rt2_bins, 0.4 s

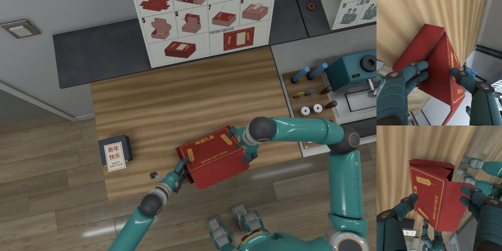R 483 -90 228, -6 14 -99, -99 -15 4, 84, tips 0 -51 146, 12 50 147, -12 50 147. L 502 121 137, 32 -65 -69, 53 -47 70, 43, tips 0 31 146, 12 -30 147, -12 -29 146. Base. Camera 470 116 1193, 16 -7 -98, -41 -91 0

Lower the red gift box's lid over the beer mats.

0 133 168 132 96 169 98 85 128 128 128 128 128 128 128 128 128 128 128 128 128 128 128 170 128 128 128 128 128 128 128 128 128 128 128 128
